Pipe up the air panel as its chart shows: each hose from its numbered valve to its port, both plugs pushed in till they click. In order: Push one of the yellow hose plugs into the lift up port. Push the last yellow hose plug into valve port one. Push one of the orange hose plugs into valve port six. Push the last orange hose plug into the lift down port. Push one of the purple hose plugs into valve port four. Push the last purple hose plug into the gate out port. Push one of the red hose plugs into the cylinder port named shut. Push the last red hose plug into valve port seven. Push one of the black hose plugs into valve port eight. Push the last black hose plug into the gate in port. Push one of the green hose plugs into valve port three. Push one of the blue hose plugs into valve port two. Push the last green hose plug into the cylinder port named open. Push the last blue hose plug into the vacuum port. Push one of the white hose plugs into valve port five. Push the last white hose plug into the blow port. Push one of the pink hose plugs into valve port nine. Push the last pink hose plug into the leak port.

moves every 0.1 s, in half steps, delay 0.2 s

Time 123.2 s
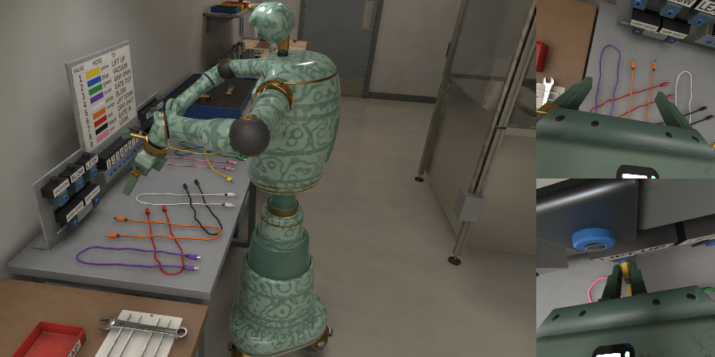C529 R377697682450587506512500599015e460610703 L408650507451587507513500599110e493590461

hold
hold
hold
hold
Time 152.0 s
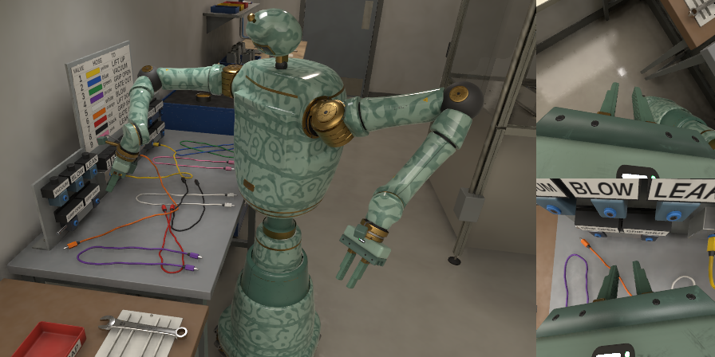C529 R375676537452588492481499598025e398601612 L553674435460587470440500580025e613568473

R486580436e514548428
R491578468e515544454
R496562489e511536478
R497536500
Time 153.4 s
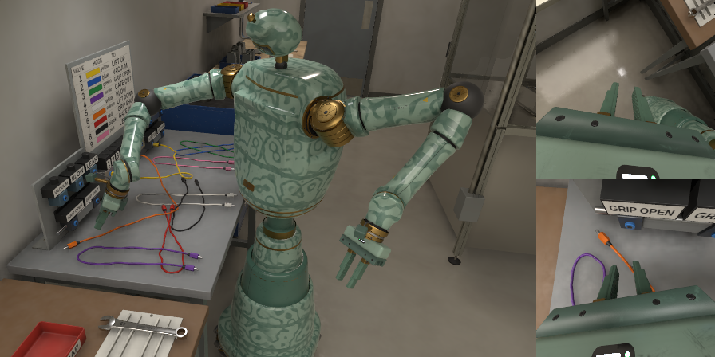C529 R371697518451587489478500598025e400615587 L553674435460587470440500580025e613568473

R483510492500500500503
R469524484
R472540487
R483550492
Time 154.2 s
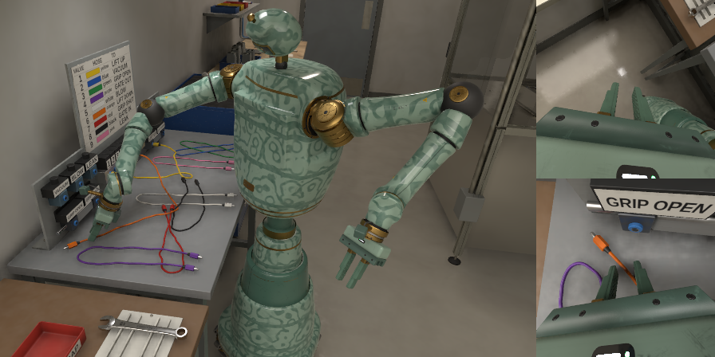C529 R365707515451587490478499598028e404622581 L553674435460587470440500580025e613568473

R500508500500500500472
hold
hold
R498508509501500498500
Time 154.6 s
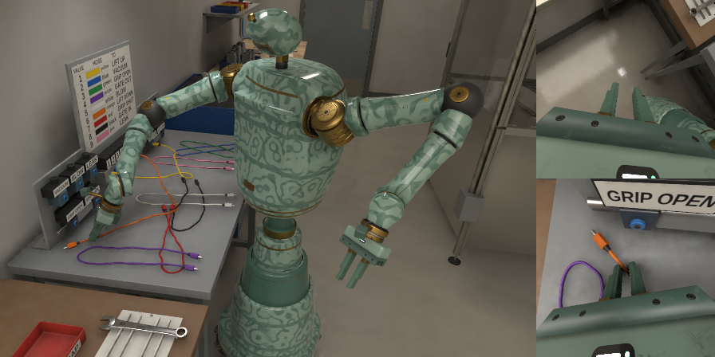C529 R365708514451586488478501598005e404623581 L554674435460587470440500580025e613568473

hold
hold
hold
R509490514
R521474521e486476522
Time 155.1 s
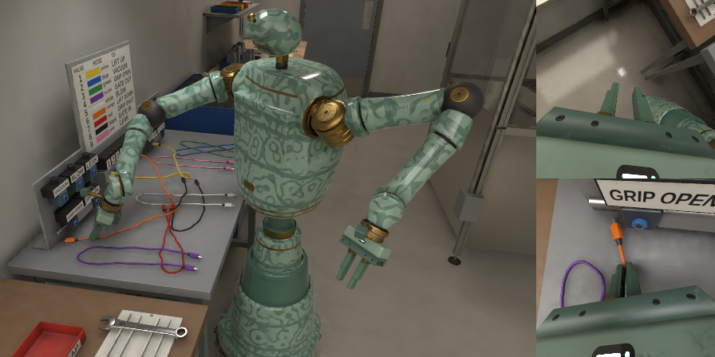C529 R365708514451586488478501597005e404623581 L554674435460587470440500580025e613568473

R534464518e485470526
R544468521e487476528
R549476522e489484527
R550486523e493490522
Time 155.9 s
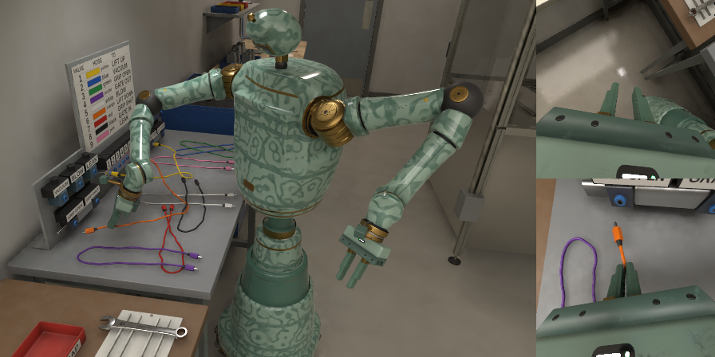C529 R380700522451587489478500598005e400617591 L553674435460587470440500580025e613568473

R550514523
R549516522500500500500
R543516520e503510500
R535514517500500500520
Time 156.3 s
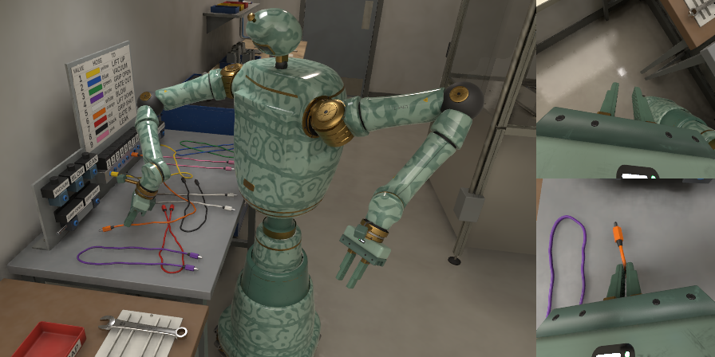C529 R392702528451587489478500598005e401619594 L553674435460587470440500580025e613568473

R521508509
R508504503
hold
hold
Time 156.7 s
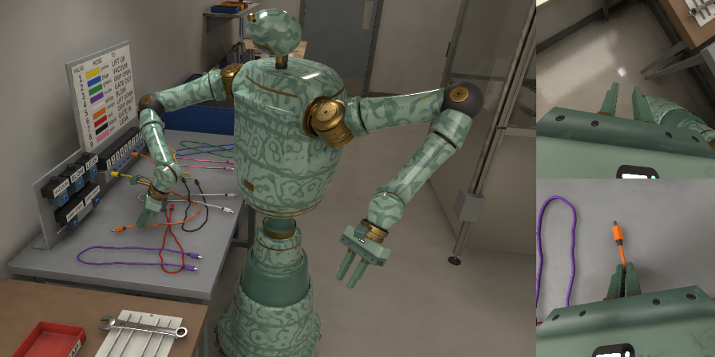C529 R399705531451587489478500598005e401621594 L553674435460587470440500580025e613568473

hold
R500496500
R500480500
R498460499
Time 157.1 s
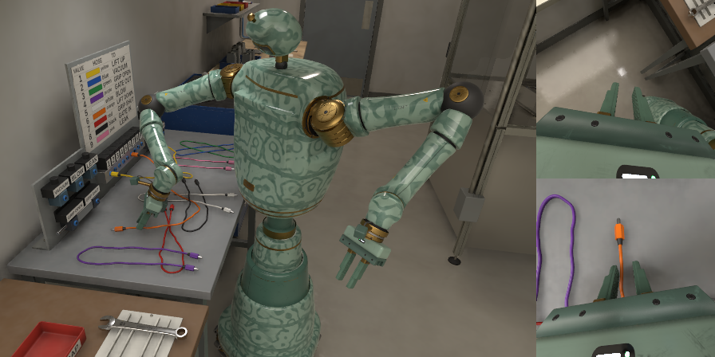C529 R399706531451587489478500598025e401621594 L553674435460587470440500580025e613568473

R497440498
R492424494
R490416487e489448502
R486418485e490446497
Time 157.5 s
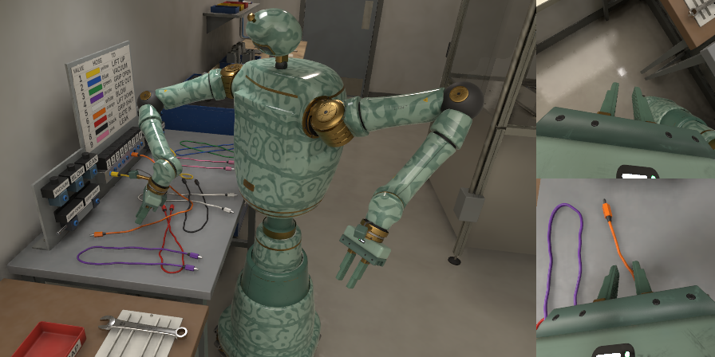C529 R399698531451587489478500598025e400617596 L553674435460587470440500580025e613568473

R486428485
R488446486
R492470491
R497490498
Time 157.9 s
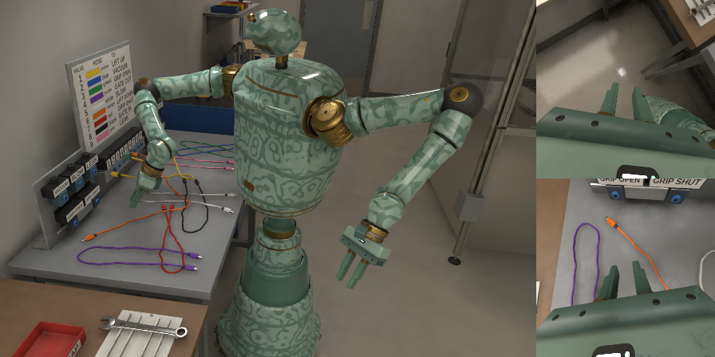C529 R396681528451587489478500598025e398607596 L553674435460587470440500580025e613568473

R500498500
hold
hold
hold
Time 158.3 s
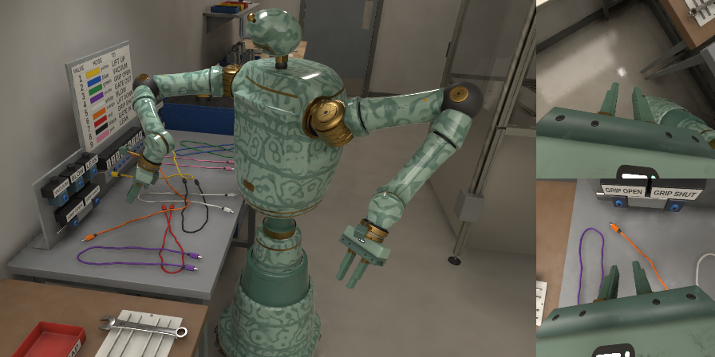C529 R395677527451587489478500598025e398604596 L553674435460587470440500580025e613568473

R482506494500496500500
R460514487500492500500
R437520480500488500500
R422524474500482500500
R410530469500478500500
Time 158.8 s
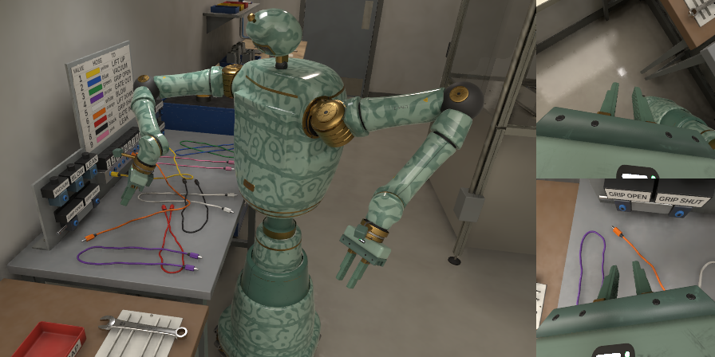C529 R390679525452587487474500597025e398605596 L553674435460587470440500580025e613568473

R404536467500476500500e504518488
R416544471499478502500e506522479
R437554480499486502500e508530476
R464556488499492502500
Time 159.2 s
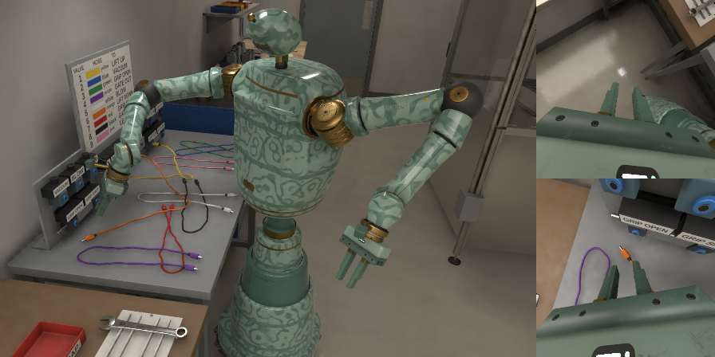C529 R373685519454587481461499592025e398609595 L553674435460587470440500580025e613568473

R485548496
R497530500
hold
hold
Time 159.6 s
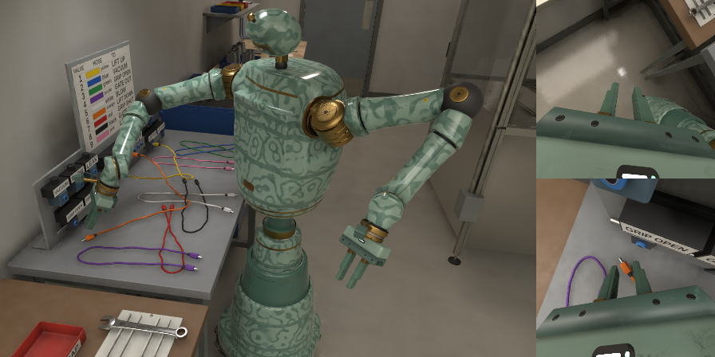C529 R363697516455587478455499589025e400616591 L553674435460587470440500580025e613568473

hold
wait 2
R497516498498500499512
R495534494
R495540494
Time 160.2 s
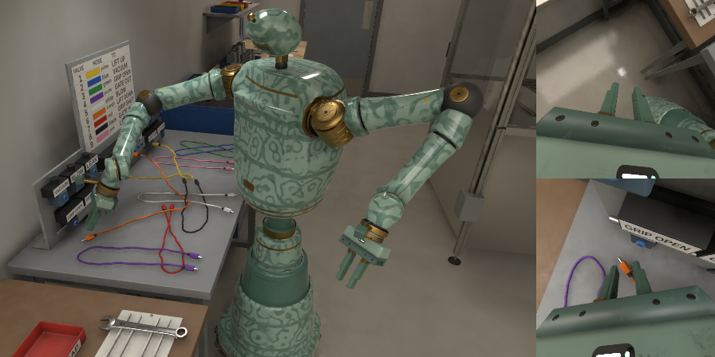C529 R363698515455586478455500589025e400617591 L553674435460587470440500580025e613568473

R497536498
R500528500
R500520500
R499510502
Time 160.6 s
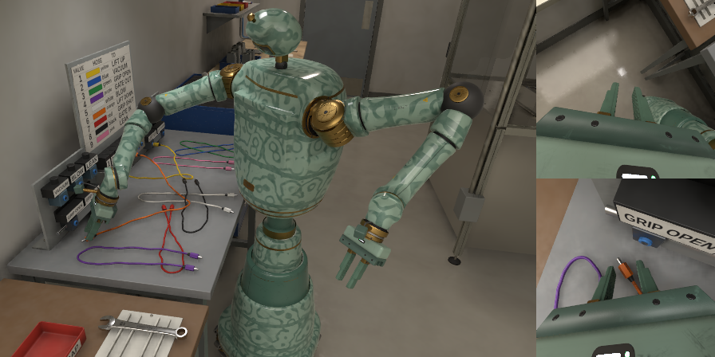C529 R362706514455587477455500589037e402621587 L553674435460587470440500580025e613568473

hold
hold
R500500500500500500463
hold
hold
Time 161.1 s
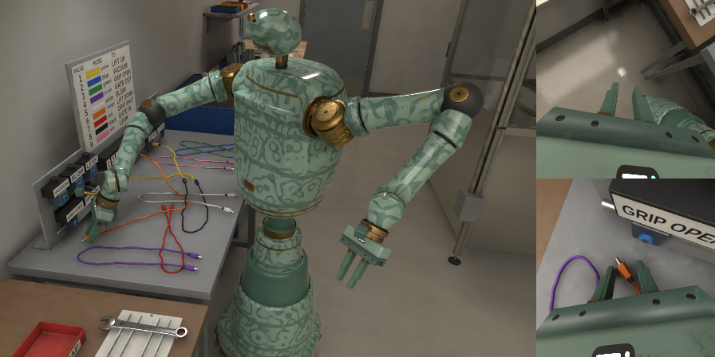C529 R362708514455586477455500589037e403623587 L553674435460587470440500580025e613568473

hold
hold
hold
R513478500
R527450501e485466519
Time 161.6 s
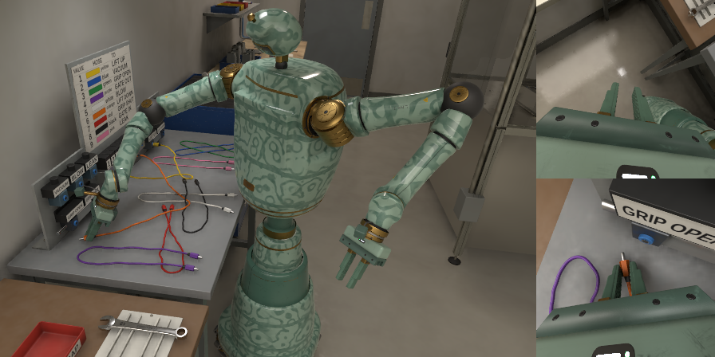C529 R362708514455586477455500589015e403623587 L553674435460587470440500580025e613568473

R535420504e479448527
R537400511501502498500
R527386531503504492500
R514382551506506489500
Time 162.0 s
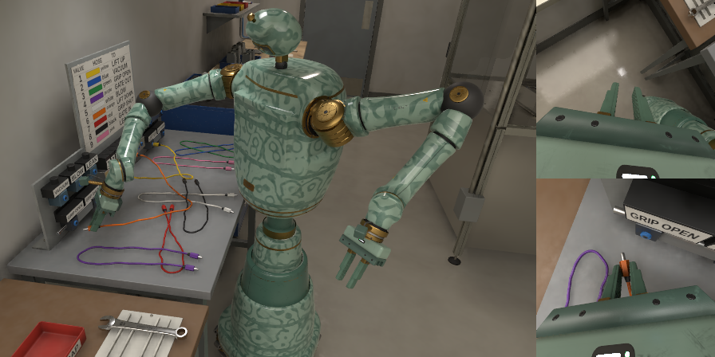C529 R368695515455586477455500589015e400617591 L553674435460587470440500580025e613568473

R497388573508506483500
R487402590510508480500
R489422610511510478500e506446588
R498442624510510477500e517458601
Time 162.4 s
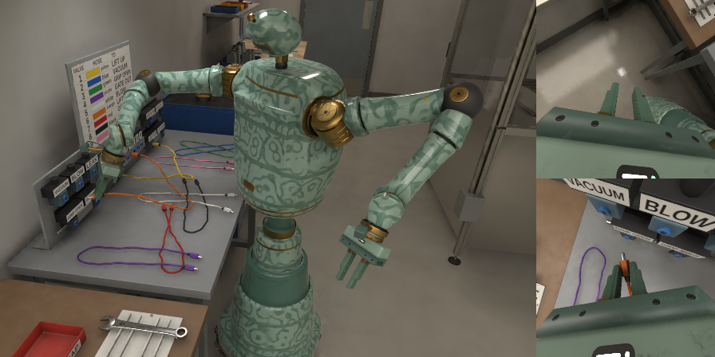C529 R371674525460590481458501591015e397603604 L553674435460587470440500580025e613568473

R510460633510510477500
R518474639510510477500
R524488641510510477500
R528496639509512479500
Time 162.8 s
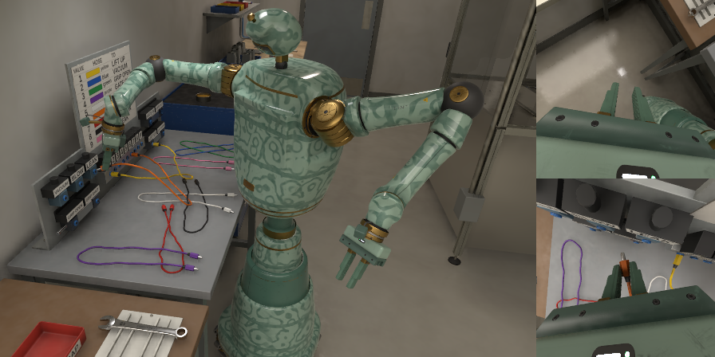C529 R371661554475596490465501594015e401595625 L553674435460587470440500580025e613568473

R529500637507512480500
R530500639506512482500
R530500639505512484500
R529500637505512486500
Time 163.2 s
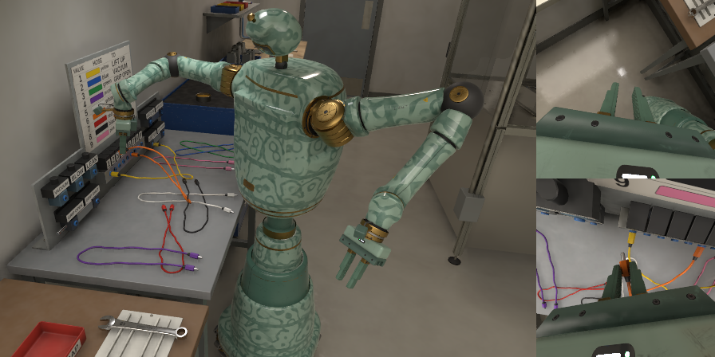C529 R376660580487599495472501596015e412595647 L553674435460587470440500580025e613568473

R528500639504512491500
R527500636502512494500e596520565
R529502637501514498500e604526559
R530508636502514501500e604526549
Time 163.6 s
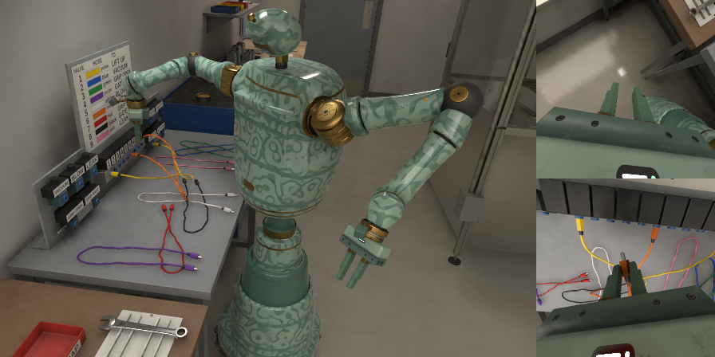C529 R382660612496600499481501598015e429598665 L553674435460587470440500580025e613568473

R533514635501512506500e607526538
R533518635501512508500e614530532
R535522629500512513500e609540518
R538530629501512516500e608548507
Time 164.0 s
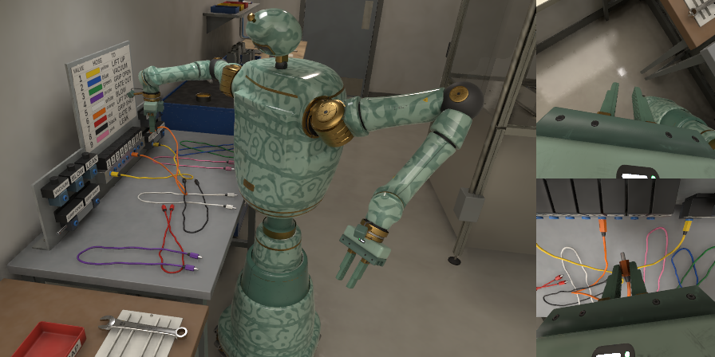C529 R388662638495600499490501599015e452604676 L553674435460587470440500580025e613568473

R540534626501512518500e606554495
R541538624500512520500e599556485
R544544621500510520500e589540482
R542546620501510521500e572510487
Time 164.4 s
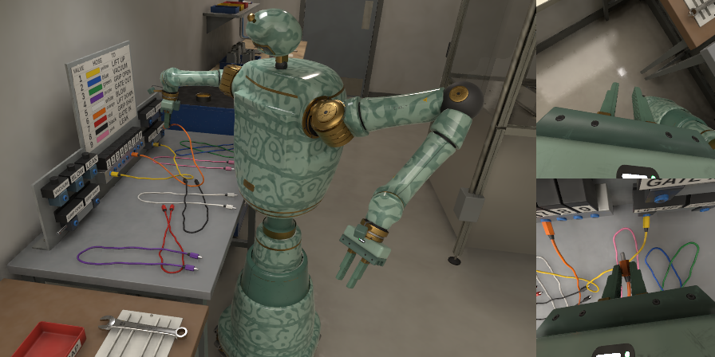C529 R397669669481598499500501600015e476614678 L553674435460587470440500580025e613568473

R536548621503510522500e553466500
R528550619503510522500e527448508
R508558614503508522500e494472508
R484564601504508521500e461498508
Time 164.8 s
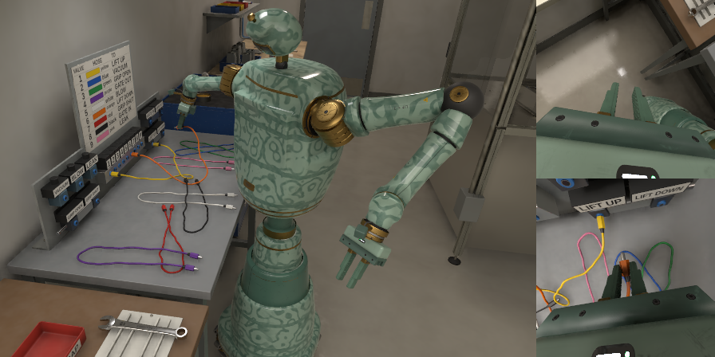C529 R405680694467594501507501600015e491616676 L553674435460587470440500580025e613568473

R450562570505508516500e436520504
R426552534503506512500e423538499
R428538513
R448524506
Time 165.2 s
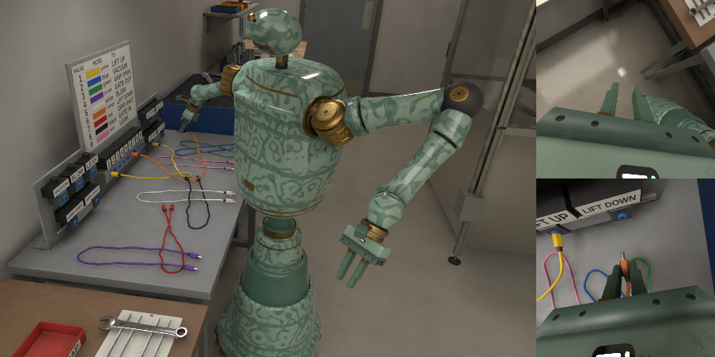C529 R399693712455589504512501599015e485615677 L553673435460587470440500580025e613568473

R470510503
R489502502502500501500
hold
R498498499
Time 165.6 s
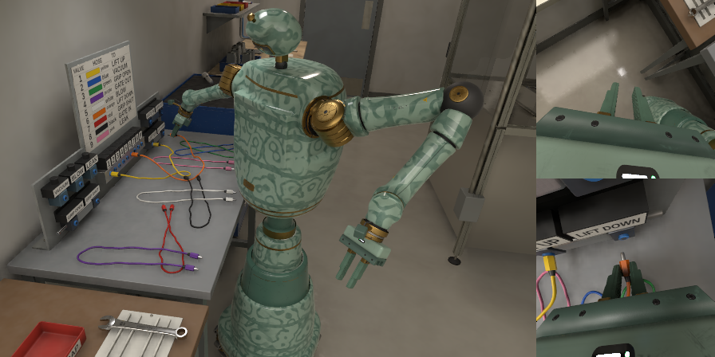C529 R390698714453588505513501599015e473621676 L553674435460587470440500580025e613568473

hold
hold
R498498499
R500498497
